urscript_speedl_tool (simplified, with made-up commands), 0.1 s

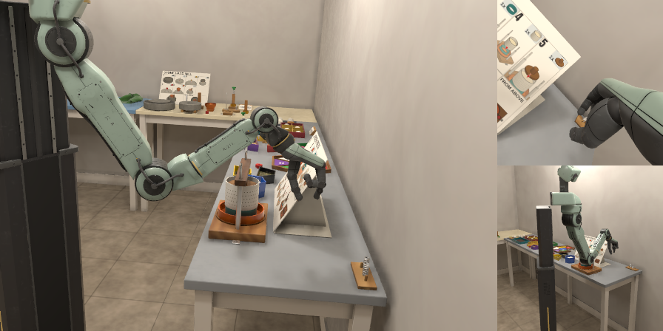R 199 447 1219, 11 99 -9, 99 -10 12, 18, tips 19 30 148, 20 82 150, 8 52 90, -13 48 79. Base. Camera 632, 2 29 96, 100 -5 0

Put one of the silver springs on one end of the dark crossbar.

speedl(in_tool([-0.142, 0.138, 0.121, -0.04, -0.66, -0.15]), a=5)
rq_move(216)
set_thumb([0.000, 0.000, 0.000])
set_index([0.000, 0.000, 0.000])
set_middle([0.000, 0.000, 0.000])
set_ring([0.000, 0.000, 0.000])
set_base([0.000, 0.000, 0.00])
